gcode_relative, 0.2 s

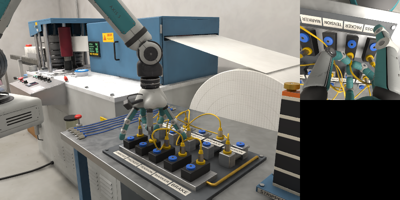R 356 -365 880, 1 0 -100, 90 43 1, 9, tips 0 -11 129, 90 -29 145, 8 9 130, -9 10 132, -99 -32 141. Base. Camera -289 -756 1189, 82 50 -26, 51 -86 -3

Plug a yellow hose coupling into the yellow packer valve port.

G91 G1 X0.5 Y-0.3 Z-1.7 A0.0 B0.2 C0.0 S0.0
M100 (thumb) 0.0 2.1 -2.6
M100 (middle) -1.0 -1.6 -2.3
M100 (ring) 0.6 -2.2 -2.2
